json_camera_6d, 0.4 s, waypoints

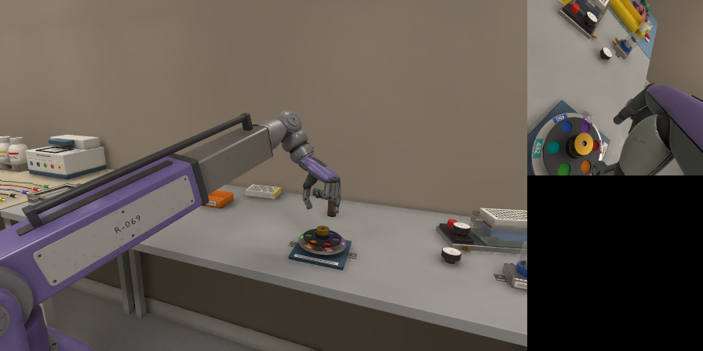R 154 81 833, -6 99 15, 92 11 -38, 32, tips 15 12 122, 15 83 123, 6 36 87, -9 31 78, -18 32 70. Base. Camera 431, 0 -96 -27
{"arm": {"position": [0.154, 0.081, 0.833], "rotation": [0.391, -0.121, 0.913, 0.919, 0.111, -0.379], "gripper": 0.032, "thumb": [0.015, 0.012, 0.122], "index": [0.015, 0.083, 0.123], "middle": [0.006, 0.036, 0.087], "ring": [-0.009, 0.031, 0.078], "little": [-0.018, 0.032, 0.070]}, "base": [0.000, 0.000, 0.000]}

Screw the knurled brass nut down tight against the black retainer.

{"arm": {"position": [0.149, 0.064, 0.824], "rotation": [0.117, -0.083, 0.990, 0.993, 0.033, -0.115], "gripper": 0.032, "thumb": [0.015, 0.012, 0.122], "index": [0.015, 0.083, 0.123], "middle": [0.006, 0.036, 0.087], "ring": [-0.009, 0.031, 0.077], "little": [-0.018, 0.032, 0.070]}, "base": [0.000, 0.000, 0.000]}
